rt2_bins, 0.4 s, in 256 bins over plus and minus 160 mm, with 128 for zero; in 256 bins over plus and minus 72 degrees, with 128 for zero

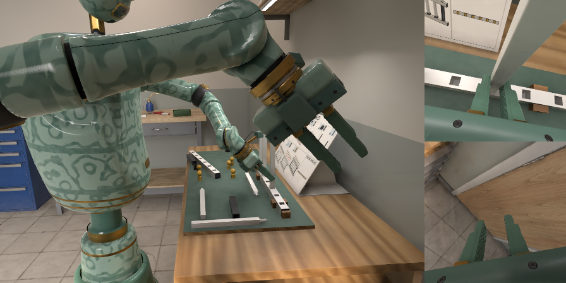R 510 -520 340, 67 -11 -73, 66 -36 66, 28. L 559 93 82, 71 0 -70, 0 -100 0, 15. Base. Camera 319 -891 455, 4 97 -23, 100 -5 -3

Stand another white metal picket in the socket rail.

0 128 128 128 128 128 128 190 128 128 118 129 129 128 190 128 128 128
